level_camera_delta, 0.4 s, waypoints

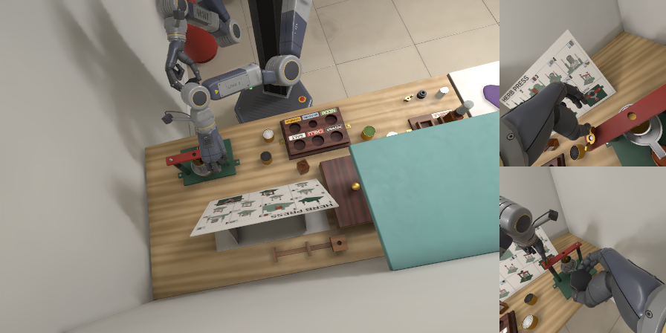R -318 729 554, 47 71 -53, -75 0 -66, 42, tips 15 17 124, 24 74 125, 6 75 125, -10 43 56, -22 42 51. L -245 808 299, 0 100 0, -15 0 99, 38, tips 9 -20 124, 24 -73 126, 6 -73 126, -10 -40 66, -22 -39 59. Base. Camera 999, -15 94 31, 99 16 0

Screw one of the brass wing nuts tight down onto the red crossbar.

R500500500500500500485t502522496i499489498m500489497r500500500l500500500 L491500528500485500498t507498500i500500500m500500500r500500500l501500500 B500500500
